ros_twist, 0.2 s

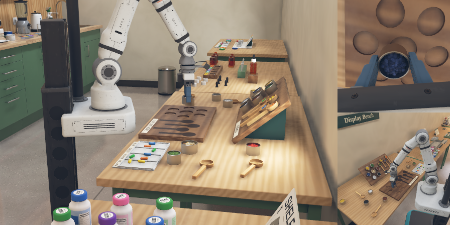R 416 44 78, 0 -1 -100, -6 -100 1, 47. Base. Camera 57 -1883 541, 13 96 -26, 99 -14 -1

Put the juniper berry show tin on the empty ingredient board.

twist: {linear: {x: 0.054, y: 0.183, z: -0.034}, angular: {x: 0.00, y: 0.00, z: 0.00}}
gripper: {position: 0.041}
cmd_vel: {linear: {x: 0.000, y: 0.000}, angular: {z: 0.00}}
